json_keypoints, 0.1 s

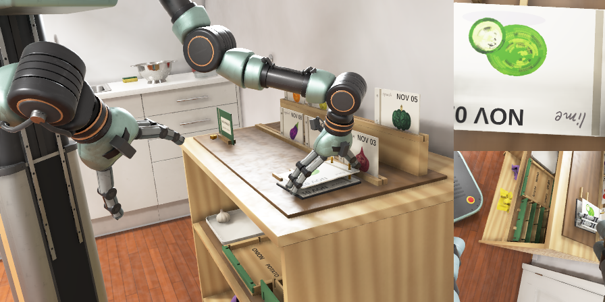R 298 -102 188, -11 71 -70, 35 68 64, 126, tips 0 -75 146, 12 74 147, -12 74 147. L 467 324 27, -30 26 -92, 64 77 1, 126, tips 0 92 135, 12 -87 138, -12 -90 136. Base. Camera 711 -587 390, -46 84 -28, 89 45 -10
{"right": {"points": [310.8, -187.2, 271.6, 271.8, -152.4, 141.2, 323.2, -52.3, 234.5], "thumb": [0.0, -74.9, 145.6], "index": [11.5, 73.6, 146.7], "middle": [-11.5, 73.6, 146.7]}, "left": {"points": [502.7, 292.7, 137.7, 514.1, 379.7, 28.1, 420.3, 267.7, 26.7], "thumb": [0.0, 91.7, 134.6], "index": [11.5, -87.3, 137.9], "middle": [-11.5, -89.8, 136.3]}, "base": [0.0, 0.0, 0.000]}

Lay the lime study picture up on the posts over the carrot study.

{"right": {"points": [311.8, -186.4, 271.7, 272.8, -151.6, 141.3, 324.2, -51.5, 234.4]}, "left": {"points": [503.6, 293.5, 134.5, 513.8, 379.4, 23.9, 420.0, 267.5, 24.7], "thumb": [0.0, 92.7, 133.6], "index": [11.5, -90.3, 135.9], "middle": [-11.5, -92.8, 134.3]}, "base": [-0.1, 0.2, 0.000]}
